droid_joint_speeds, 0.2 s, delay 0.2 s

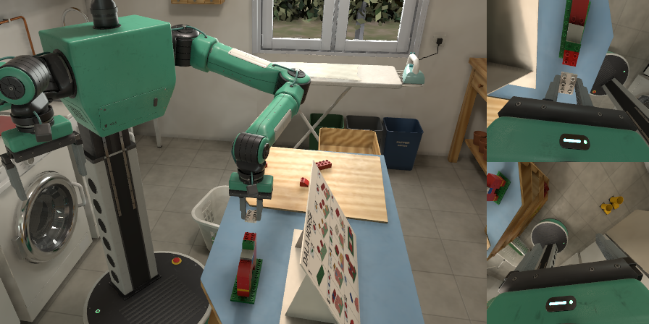R joints 124 74 -107 122 -74 98 -132, 446 -370 412, 0 0 -100, 0 -100 0, 110. L joints 75 24 -89 93 -104 86 15, 580 56 162, -1 0 -100, -81 -58 0, 31. Torso joints 780. Base. Camera 1193 -569 840, -62 60 -50, 71 71 -2

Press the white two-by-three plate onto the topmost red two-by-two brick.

[0.00, 0.00, 0.00, 0.00, 0.00, 0.00, 0.00, 0.00, -0.03, -0.08, -0.02, -0.13, -0.03, -0.04, -0.04, 0.81, 0.000, 0.000, 0.000, 0.00]
